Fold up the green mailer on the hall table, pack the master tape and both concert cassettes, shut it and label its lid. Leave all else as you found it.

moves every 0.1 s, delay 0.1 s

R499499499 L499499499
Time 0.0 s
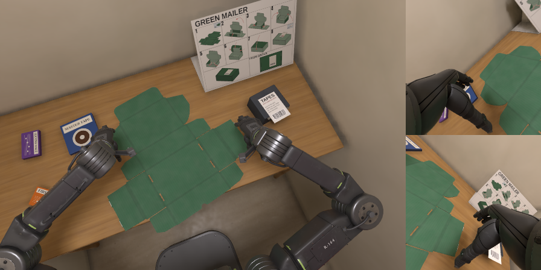C570 R535700319500600500466500594081t513490603i518589604m503590605r489590602l476588586e605681261 L432696312500600500535500406080t513510603i518411604m503410605r489410602l476412586e393663231

R500497499 L500498499
R500493499e499493501 L500493499e500494501
R500486499e499486501 L500486498e500487501
R499478498e500478501 L499478498e500479500
R499470498e499473501 L499471498e501474500
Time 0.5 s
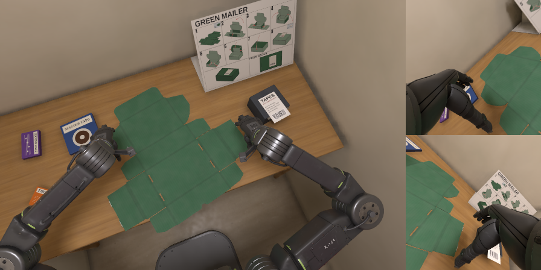C570 R535697320500600500466500594081t513490603i518589604m503590605r489590602l476588586e605678261 L432693312500600500535500406080t513510603i518411604m503410605r489410602l476412586e393660231

R499467498e498471502 L499467498e502472500
R499468499e498472502 L500468499e502473501
R499471499e499474502 L500471499e501474501
R499472499e499473501 L500472499e500474501
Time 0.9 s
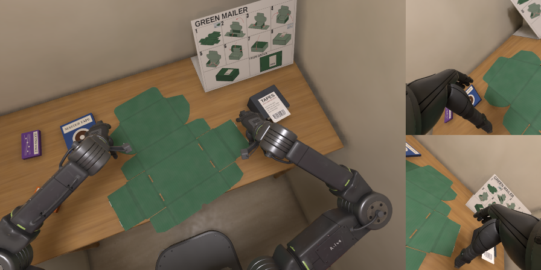C570 R535688320500600500466500594081t513490603i518589604m503590605r489590602l476588586e605669261 L432684312500600500535500406080t513510603i518411604m503410605r489410602l476412586e393651231

R500472498e500472501 L499472499e500473501
R500471498e500471500 L499471498e500472501
R500470498e500471501 L499471498e500471500
R499470499e499471501 L499471498e500471500
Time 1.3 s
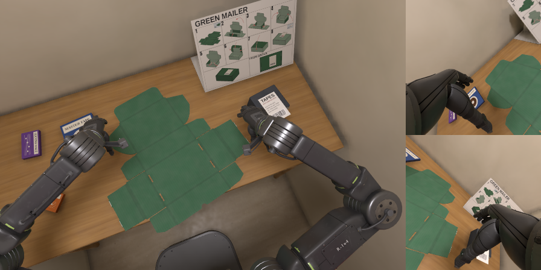C570 R535679319500600500466500594081t513490603i518589604m503590605r489590602l476588586e605660261 L432675312500600500535500406080t513510603i518411604m503410605r489410602l476412586e393642231

R499471499e499471501 L499471499e500472501
R499469499e499470501 L499469499e501471501
R499471498e499471501 L500471499e500472501
R500469498e499470501 L500470498e500471501
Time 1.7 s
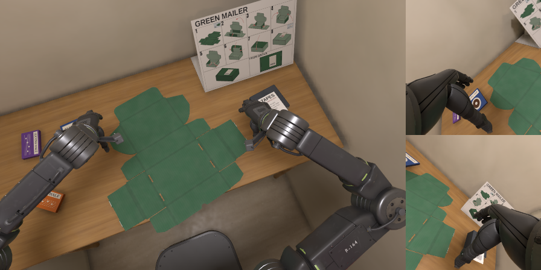C570 R535671320500600500466500594081t513490603i518589604m503590605r489590602l476588586e605653261 L432667312500600500535500406080t513510603i518411604m503410605r489410602l476412586e393635231

R500470498e500470501 L500471498e500471501
R500472499e500470500 L499473498e499471501
R499478499e500474500 L499479498e499476501
R499486499 L499486499e500484501
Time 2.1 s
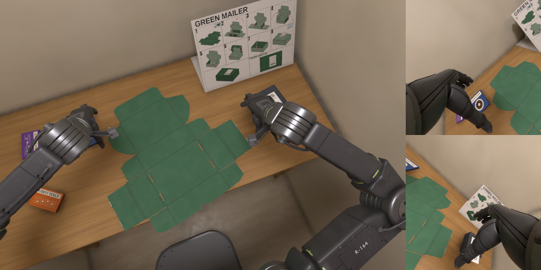C570 R535661320500600500466500594081t513490603i518589604m503590605r489590602l476588586e605642261 L432657312500600500535500406080t513510603i518411604m503410605r489410602l476412586e393624231

hold
L500497499
hold
hold
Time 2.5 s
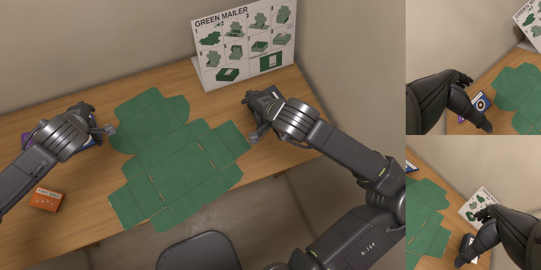C570 R535659320500600500466500594081t513490603i518589604m503590605r489590602l476588586e605640261 L432655312500600500535500406080t513510603i518411604m503410605r489410602l476412586e393622231

hold
hold
B495497500
B485489500
B472479500
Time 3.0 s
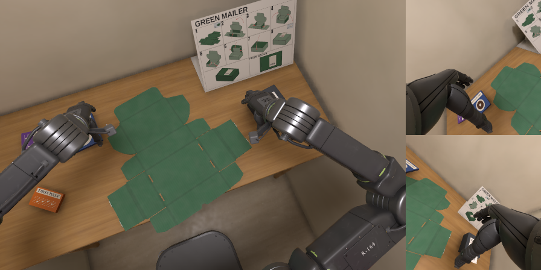C570 R536659319500600499466501594081t513490603i518589604m503590605r489590602l476588586e607640259 L433656311500600499535499406080t513510603i518411604m503410605r489410602l476412586e395622229

B462471500
B456467499
B457467499
B463472499
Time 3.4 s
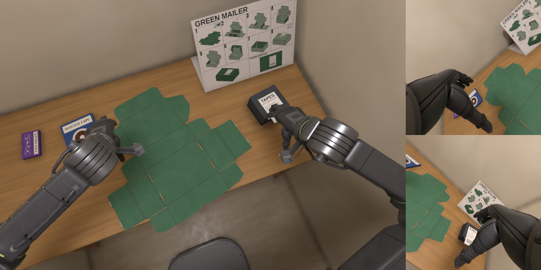C570 R557658306499600500466500594081t513490603i518589604m503590605r489590602l476588586e625640248 L454654298499600500535500406080t513510603i518411604m503410605r489410602l476412586e413622218

B474481500
B487491500
hold
hold
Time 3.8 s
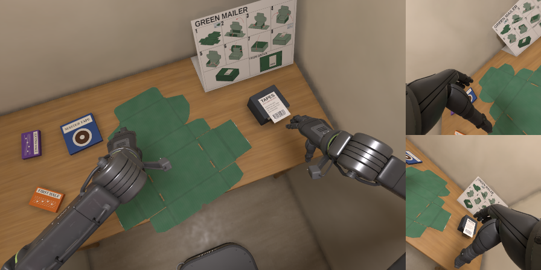C570 R563658302500600500466500594081t513490603i518589604m503590605r489590602l476588586e632639244 L460655294500600500535500406080t513510603i518411604m503410605r489410602l476412586e420622213

hold
hold
hold
hold
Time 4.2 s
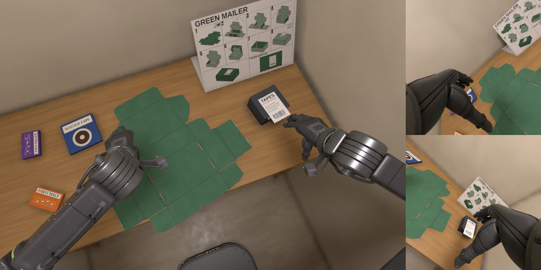C570 R563659302500600500466500594081t513490603i518589604m503590605r489590602l476588586e632640243 L460655294500600500535500406080t513510603i518411604m503410605r489410602l476412586e420622213

hold
hold
R497506503492507512500 L492521495499499500500e495499494
R496512506483515524500 L486541490499499501500e491497489
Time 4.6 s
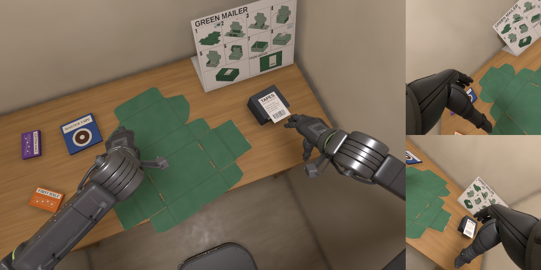C570 R562659302500600500466500594081t513490603i518589604m503590605r489590602l476588586e632640243 L459655295500600500535500406080t513510603i518411604m503410605r489410602l476412586e420622213

R495518509476522534500 L479559486498498501500e489496486
R494520510473525537500 L475565485497497500500e487504488
R493521511471526537500 L474568485496496499500e486516492
R492522511470527536500 L474568485496495498500e486524495
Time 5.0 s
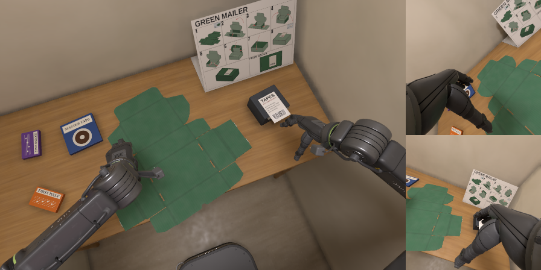C570 R560664304464591480484516598081t513490603i518589604m503590605r489590602l476588586e633642242 L454672291499600498537498407080t513510603i518411604m503410605r489410602l476412586e417621210

R492523510470528535500 L474569485495494498500
R492524509469529533500 L475568485495494498500
R492524508468529532500 L475568485496493499500
R491524508467529531500 L475568485496493499500
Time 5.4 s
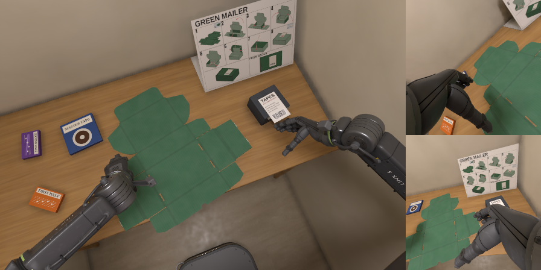C570 R556671308426561470501545589081t513490603i518589604m503590605r489590602l476588586e635645240 L446694287501600492542492410080t513510603i518411604m503410605r489410602l476412586e412629208

R490525508466529530500 L475569485496492499500
R490525508465529529500 L474569485496492499500
R489525507464529528500 L475569485496492500500
R489525506464529527500 L476566486497493501500
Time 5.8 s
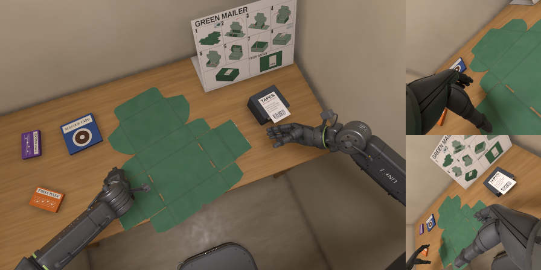C570 R552678311403518484505579561081t513490603i518589604m503590605r489590602l476588586e635648240 L437719282504599487551487415080t513510603i518411604m503410605r489410602l476412586e409643207

R488524505463529527500 L482556491498495501500e503528505
R487524505462529526500 L488545496
R487524505462529525500 L494535501
R486524505461529524500e495505508 L496530502
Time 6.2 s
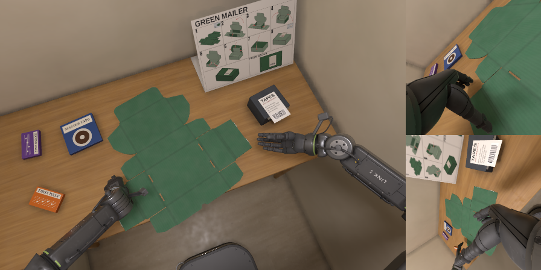C570 R548685314402488515492597524081t513490603i518589604m503590605r489590602l476588586e634651241 L432735280503599485554486417080t513510603i518411604m503410605r489410602l476412586e410652209

R486524505461528524500e493504510 L498520502
R485523505461528524500 L499511500
R485522505461528523500
R484522505460528523500
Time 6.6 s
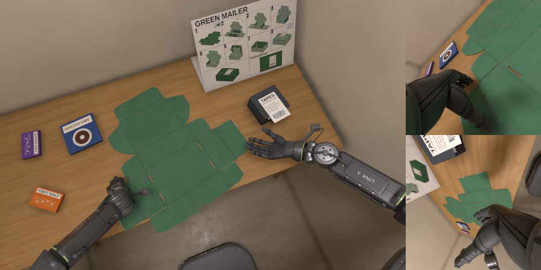C570 R543692318417478551468594488081t513490603i518589604m503590605r489590602l476588586e632653244 L432740281503599485554486417080t513510603i518411604m503410605r489410602l476412586e411654210

R484521505460528522500
R483521505460528522500
R483521506460529522500
R483520506460529521500
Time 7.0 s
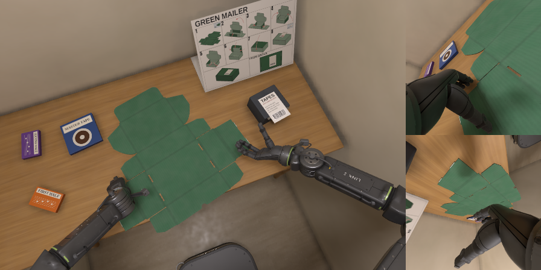C570 R539699321442489581439572466081t513490603i518589604m503590605r489590602l476588586e629656248 L432740281503599486554486417080t513510603i518411604m503410605r489410602l476412586e411654210

R482520507460529521500
R482519508460530520500
R482519509460530520500
R482519509460531519500
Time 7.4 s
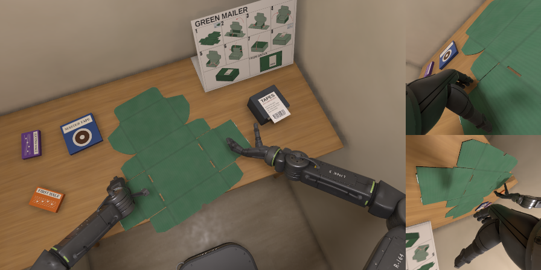C570 R535705324467514593417543464081t513490603i518589604m503590605r489590602l476588586e625659251 L432740281503599486554486417080t513510603i518411604m503410605r489410602l476412586e411654210

R483519510461532519500
R483519510461533518500
R483518511462534517500
R483518512463535516500
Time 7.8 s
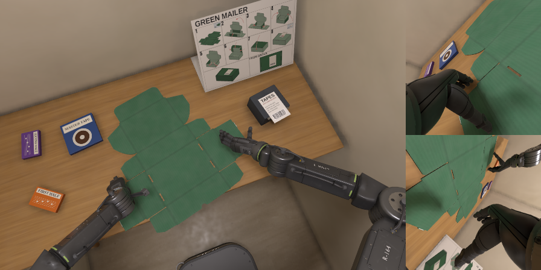C570 R530714328495554584401509488081t513490603i518589604m503590605r489590602l476588586e616664259 L432740281503599486554486417080t513510603i518411604m503410605r489410602l476412586e411654210

R483519512463536515500
R484519513464537514500
R484518513465539513500
R485518513466540512500
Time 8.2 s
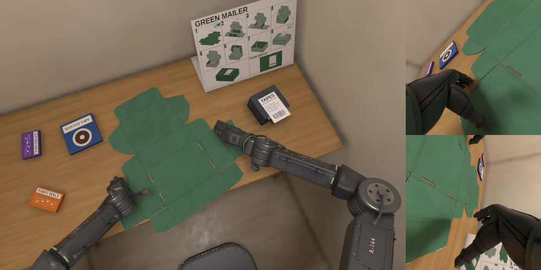C570 R526721332512583554404496527081t513490603i518589604m503590605r489590602l476588586e605667265 L432740281503599486554486417080t513510603i518411604m503410605r489410602l476412586e411654210

R486517513467541511500
R487517513468542510500
R488517513469542510500
R489518513471541509500
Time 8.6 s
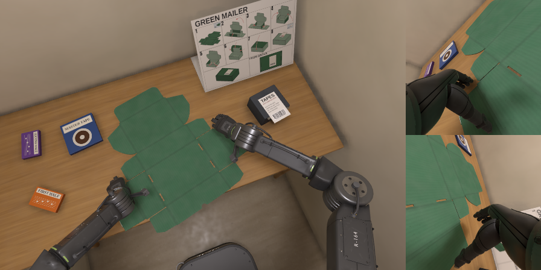C570 R522727335517598514426504567081t513490603i518589604m503590605r489590602l476588586e591671270 L432740281503599486554486417080t513510603i518411604m503410605r489410602l476412586e411654210

R492521510479530506500
R494524507
R497527505496507501500e477509501
R498527504 L500499499
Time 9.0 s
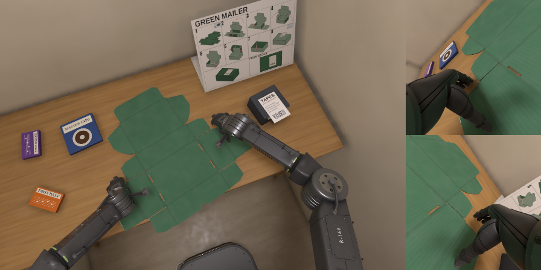C570 R519735337512599491445515582081t513490603i518589604m503590605r489590602l476588586e580674271 L432740281503599486554486417080t513510603i518411604m503410605r489410602l476412586e411654210

R499520502
R500511501
hold
hold
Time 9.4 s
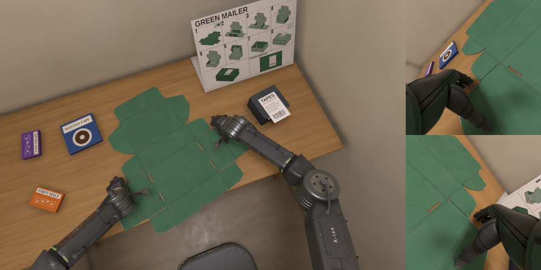C570 R518740338512599491446514583081t513490603i518589604m503590605r489590602l476588586e578675271 L432740281503599486554486417080t513510603i518411604m503410605r489410602l476412586e411655210

hold
hold
hold
L501499499
R501498498
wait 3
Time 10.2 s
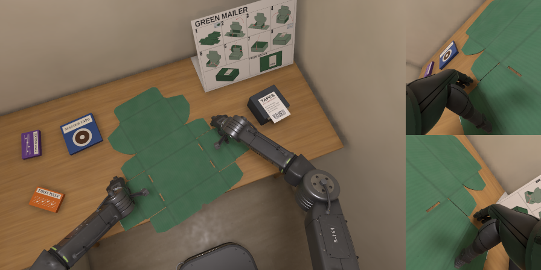C570 R519740338512599491446514583081t513490603i518589604m503590605r489590602l476588586e578675271 L432740281503599486554486417080t513510603i518411604m503410605r489410602l476412586e411655210

R500503499 L500503499
R500507499 L500507499
R500511500 L500511500
R500511500 L500511500
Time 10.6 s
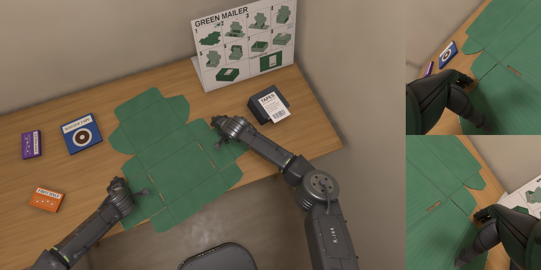C570 R519742338512599491446514583081t513490603i518589604m503590605r489590602l476588586e577676270 L432742281503599486554486417080t513510603i518411604m503410605r489410602l476412586e411656210

R500508500 L500509500
hold
hold
hold
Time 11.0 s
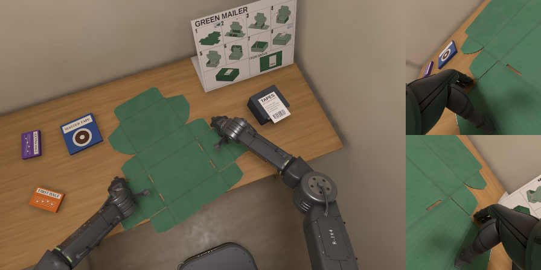C570 R518743338511599492446513583081t513490603i518589604m503589605r489590602l476588586e576677270 L432743281502599487555488417080t513510603i518411604m503411604r489410602l476412586e412657211

hold
Rm500501501
R501504498 L500504498m501498502
R502501496 L502501496
R505498491m500502501 L503498492498501498500
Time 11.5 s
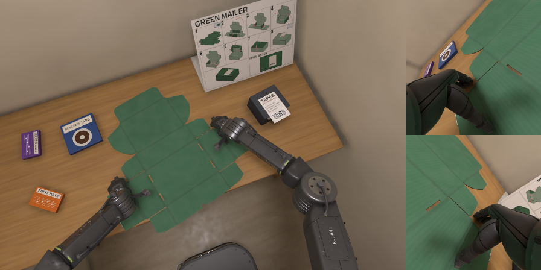C570 R518743338511599493446512583081t513490603i518589604m503589605r489590602l476588586e576677270 L432743281502599487555488417080t513510603i518411604m503411605r489410602l476412586e412657211

R509498477498503499500 L504498486498503498500
R514498462499506499500 L504499481498506499500
R518498449499509499500m501497501 L504499476499508499500
R520499443499509500500 L504499474499510499500m500504501e489494485
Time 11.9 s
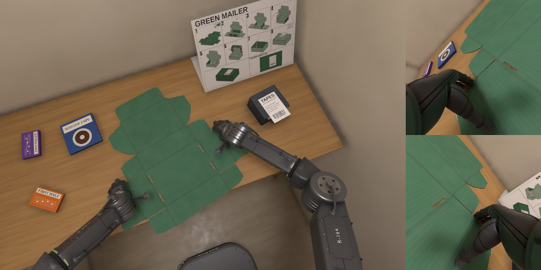C570 R522742330512599492450513585081t513490603i518590604m503592605r489590602l476588586e587677269 L433742277502599486551487415080t513510603i518410604m504407606r489410602l476412586e409656207

R520499442499510500500m501497501 L503500474499510499500m500504500
R520500443499510500500m500496501e536499487 L503500476499510499500
R519501443499510500500m500496500 L502500477499510500500
R519501446499510500500 L503500477499510500500
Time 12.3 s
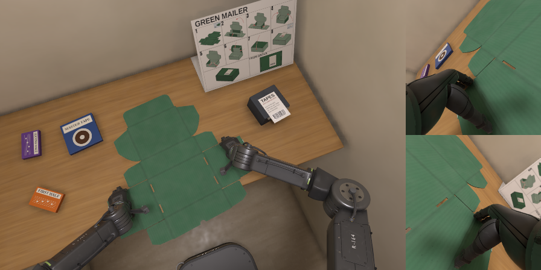C570 R527742315510599491458512590081t513490603i518589604m504591606r489590602l476588586e597677265 L434742270501599486542486410080t513510603i518411604m504410606r489410602l476412586e406654203

R515500456m500497500 L502500481500508500500m499501500
R511500469498505499500 L502500486
R506500482498503499500
Rm500499500
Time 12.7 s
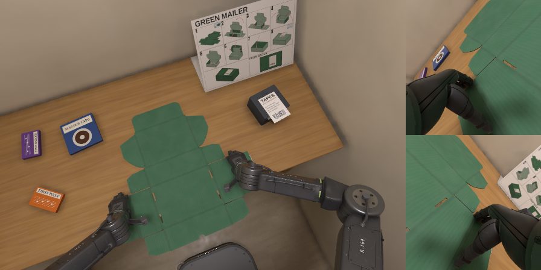C570 R531742301510599490465513593081t513490603i518589604m503589605r489590602l476588586e606677261 L434742265500599486534487407080t513510603i518411604m503411606r489410602l476412586e403654198

hold
Rm500499500
hold
Lm500500499
R501499499 L500498499
R500490501 L499489501
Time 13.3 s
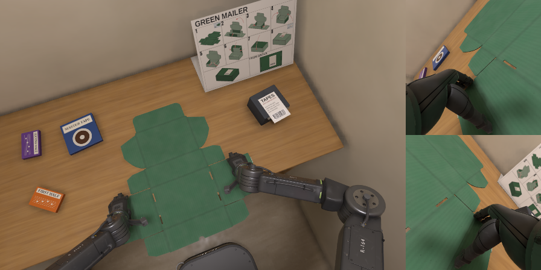C570 R531742300510599489466514593081t513489603i518589604m504591605r489590602l476588586e606677261 L434742264500599486534486407080t513510603i518411604m503411605r489410602l476412586e403654198

R499479502m500497501 L499478502
R499469502m500499501 L499469502m500500501e498482498
R499466501m500501500 L500466501
R500474500 L500475500
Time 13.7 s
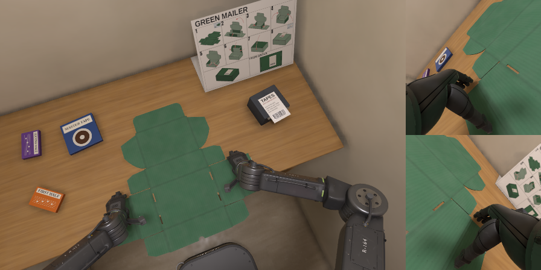C570 R531736301510599489466514593081t513489603i518589604m504588606r489590602l476588586e606676261 L434736265500599486534486407080t513510603i518411604m503411605r489410602l476412586e403651197

hold
L500494499
hold
hold
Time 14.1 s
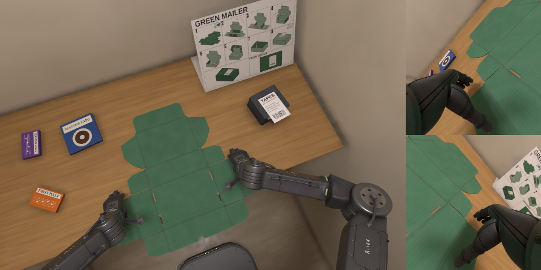C570 R531731301510599489466514593081t513489603i518589604m504590605r489590602l476588586e607673262 L434731265500599485534486407080t513510603i518411604m503411605r489410602l476412586e402648196

R500499499
hold
Lt515493502i501495498m500497499
Lt540468497i502485492m500487497r499494498l499499499
Lt550442483i504475483m500477493r498483492l497497498
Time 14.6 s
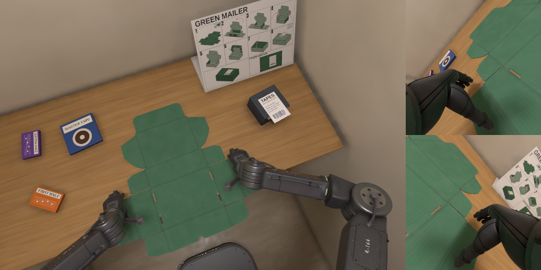C570 R531731301510599489466514593081t513489603i518589604m504590605r489590602l476588586e607673262 L434731265500599485534486407080t530502605i519405602m503406605r489409602l476412586e402647196

Lt532425466i504475481m501469485r497478488l494491493
Lt497430461i503484486r497477484l492486487
Lt481455474m500486489r498487490l493488489
Li500498497m500493493r499492492
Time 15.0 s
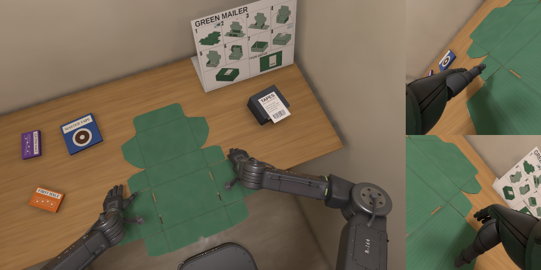C570 R531731301510599489466514593081t513489603i518589604m504590605r489590602l476588586e607673262 L434731265500599485534486407031t562424567i522383586m504377591r486384588l470403579e402647196

Lt490494498i500497496r499496496
R501498500501499502500t500502501i500497501m500497500r500497500l500498501 L504501499501501500500l499497497
R500495504507494509500t500508501i500492501m500492500r500492500l500494503 L520506495507506500500
R501490509513489518500t500512501i500488501m500488500r500488500l500492504 L538512490514512501500l500500499
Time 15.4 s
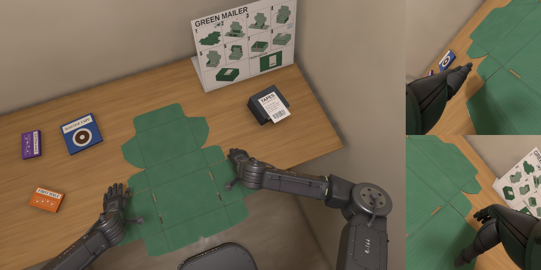C570 R531731302508599490464512593081t513491604i518585605m504586605r490586602l476585587e608673261 L435732265500599487533488406024t547413562i522380581m504372586r485378582l467398574e402648196

R501487513518484525500t500512501i500488500m500488500r500488500 L554516486520517501500l500500499
R501485515520481528500i500489500m500488500r500488500l501494503 L562518484524519500500l499498498e503538499
R501484516521479528500t500504499i500496500m500493500r500495500l501491502 L565519483525520500500e506542501
R500484518521477527500t500503498i500495500m500495500r500495500l500491502 L564520483525520499500e510545503
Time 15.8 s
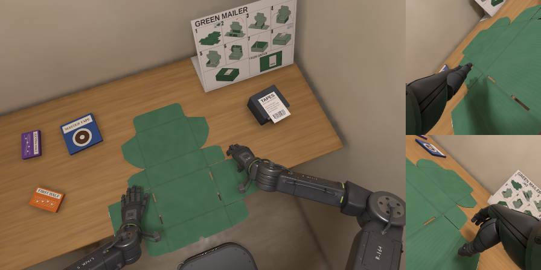C570 R530727307481598509449483584055t513504605i518572605m504572605r490572602l477576591e618672254 L452737262498600510515510402024t547413562i522380581m504372586r485378582l466397572e402658196

R499485519521476525500t500504500i500500499m500499500r500496500 L564520484525520499500l500500499e514549504
R498487520522474524500t500506500i500494500m500496500 L564521485524519499500l500501500e518550506
R496490522522472522500t500501500i500498500m500498500 L563524491522516499500l500500499e525551512
R495494524521470520500m500499500 L562527498518513499500l500499500e533550518
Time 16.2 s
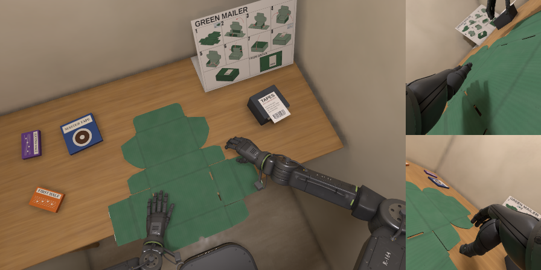C570 R528722314453586521437451560046t513509605i518568605m504568605r490568602l476570592e621671251 L472743258503594535495535406024t547413562i522380581m504372586r485378582l466397571e407673198

R493502524520469518500t500512498i500494499m500496499e470504524 L559531507514508499500e540548524
R491510522518467515500t500502500i500501500m499500500e457513528 L554532513510504499500e544543524
R489519518515465512500t500506500i500498500m500499500 L539527512
R488523515512465509500t500496500i500503500m500502500 L522521507505500500500l500500499
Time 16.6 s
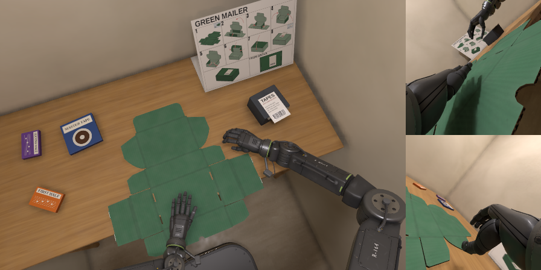C570 R525723321434573519433432529040t513514604i518566605m503567605r490568602l476570592e615672257 L488752261506589545489546412024t547413562i522380581m504372586r485378582l466396571e417684203

R490518508508473506500t500497500i500502500 L509516503504500500500
R494510503m500501500 L502514501504500500500l500501500
R497503499 L499510501506500501500
L499507501508500502500l500500501
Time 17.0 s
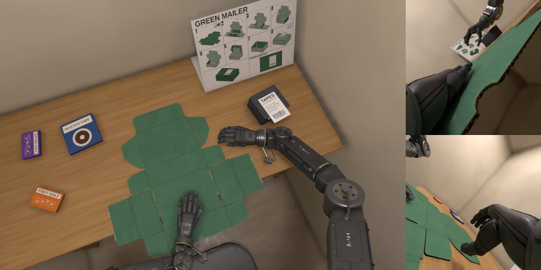C570 R522729324426567505433426504045t513511604i518568605m503568605r490568602l476570592e595679265 L491758263506587550489550414024t547413562i522380581m504372586r485378582l466397571e424691205

L499504502510500504500
L499503503512500504500
L498503503512500504500e507514492
R499500499 L498502503512500504500l500500499
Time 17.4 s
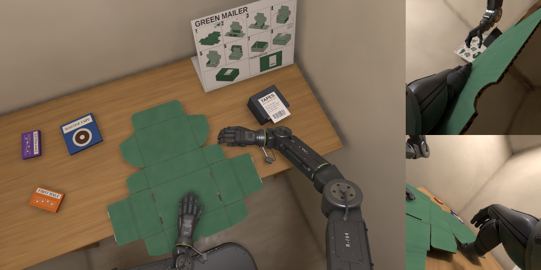C570 R522729324426567505433426504045t513511604i518568605m503568605r490568602l476570592e594679265 L491759265503581559487559420024t547413562i522380581m504372586r485378582l466397572e426695203

R498507498 L498501501509500503500
R496515497 L499500500506500502500l500500499
R491521495500499500500
R486522494 Ll500500501
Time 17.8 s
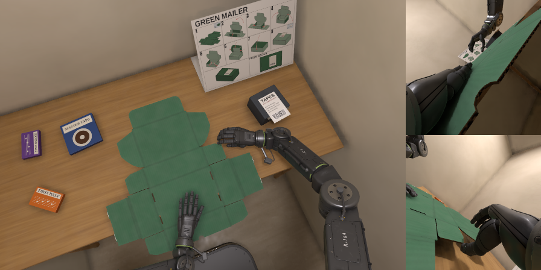C570 R521733323426567504433426504045t513511604i518568605m503568605r490568602l476570592e591682265 L491759265501576565485564425024t547413562i522380581m504372586r485378582l466397571e427697202

R480517492500498500500
R477511490500497499500
R481505492
hold
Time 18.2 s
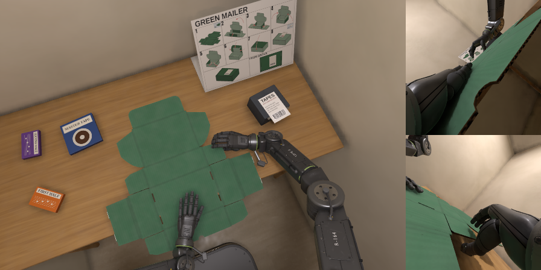C570 R515737321426567502433426502045t513511604i518568605m503568605r490568602l476570592e585685265 L491759265501576565485565425024t547413562i522380581m504372586r485378582l466397572e427697202

R495500497
hold
hold
hold
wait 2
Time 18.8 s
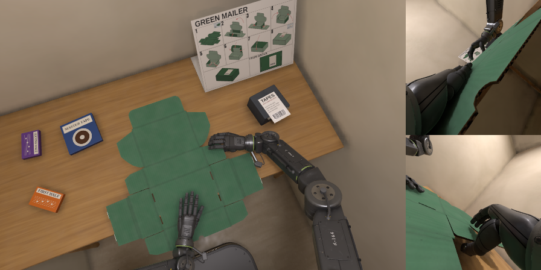C570 R514738321426567502433426502045t513511604i518568605m503568605r490568602l476570592e585685265 L491759265501576565485565425024t547413562i522380581m504372586r485378582l466397572e427697202

R499499498
hold
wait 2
R500492497500498500500 L500498498496500499500
R500486496500496500500 L501496496491500498500
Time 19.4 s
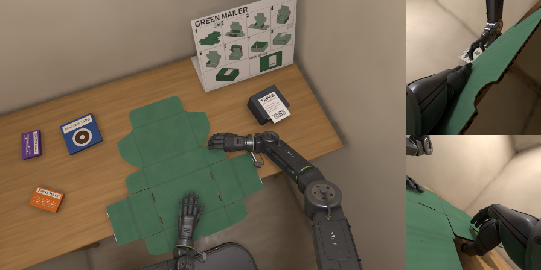C570 R514737320426567502433426502045t513511604i518568605m503568605r490568602l476570592e585685265 L491759265501576565485564425024t547413562i522380581m504372586r485378582l466397572e427697202

R498481494500494500500 L501494495487500497500
R495481493500493500500 L501494494486500496500
R491484494500493499500 L501494494485500497500
R487489494500493497500 L501496494485500497500
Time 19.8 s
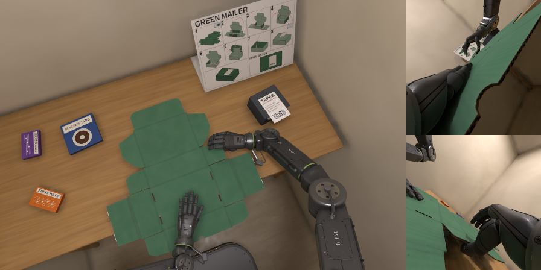C570 R513733319426567497433426498046t512510604i518568605m503568605r490568602l476570592e586682266 L491758263503584555487554417024t547413562i522380581m504371585r485378582l466397572e425695202

R485492495500494496500t500501500 L500500495485500498500i500501501
R483493495501494495500 L500503495485500498500m500501501
R479491493501494491500 L500503496r500499499
R473488490502493486500t501503500 Lm500501502
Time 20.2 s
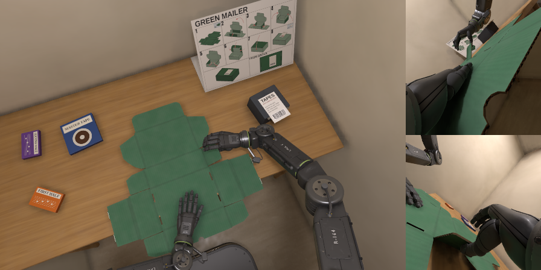C570 R508730317430571492429430492047t512509604i518568605m503568605r490568602l476570592e583679268 L491758262505592540488540409025t547413562i522379580m503370584r485377581l466397572e422691203

R469489487503492482500 L500502498497500500500i500501502m500501502r500500499
R465492486504492480500 Li500502504r500501501l501502502
R463498485504492480500t501503500 Li501501502m501503504r501502502
R462504485504493481500 Li501502503l500501501
